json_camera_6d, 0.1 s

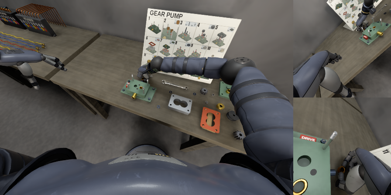R -22 -126 716, 0 52 85, -63 -66 41, 7, tips 18 30 107, 18 61 108, 6 43 74, -10 40 66, -21 39 59. L -391 -84 418, 0 52 85, -52 73 -45, 96, tips 15 12 123, 21 -106 124, 4 -106 125, -13 -107 122, -28 -104 102. Base. Head 1 58. Camera 1405, 0 -52 -85
{"right": {"position": [-0.022, -0.126, 0.716], "rotation": [-0.780, 0.534, -0.327, -0.626, -0.665, 0.407], "gripper": 0.007, "thumb": [0.018, 0.030, 0.107], "index": [0.018, 0.061, 0.108], "middle": [0.006, 0.043, 0.074], "ring": [-0.010, 0.040, 0.066], "little": [-0.021, 0.039, 0.059]}, "left": {"position": [-0.391, -0.084, 0.418], "rotation": [0.857, 0.439, -0.272, -0.516, 0.731, -0.447], "gripper": 0.096, "thumb": [0.015, 0.012, 0.123], "index": [0.021, -0.106, 0.124], "middle": [0.004, -0.106, 0.125], "ring": [-0.013, -0.107, 0.122], "little": [-0.028, -0.104, 0.102]}, "base": [0.000, 0.000, 0.000], "head": [0.023, 1.019]}

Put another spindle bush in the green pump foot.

{"right": {"position": [-0.022, -0.126, 0.717], "rotation": [-0.780, 0.534, -0.327, -0.626, -0.664, 0.408], "gripper": 0.000, "thumb": [0.019, 0.040, 0.102], "index": [0.020, 0.052, 0.103], "middle": [0.006, 0.043, 0.071], "ring": [-0.010, 0.040, 0.063], "little": [-0.020, 0.039, 0.056]}, "left": {"position": [-0.391, -0.084, 0.418], "rotation": [0.856, 0.439, -0.272, -0.516, 0.731, -0.447], "gripper": 0.096, "thumb": [0.015, 0.012, 0.123], "index": [0.021, -0.106, 0.124], "middle": [0.004, -0.106, 0.125], "ring": [-0.013, -0.107, 0.122], "little": [-0.028, -0.104, 0.102]}, "base": [0.000, 0.000, 0.000], "head": [0.023, 1.019]}
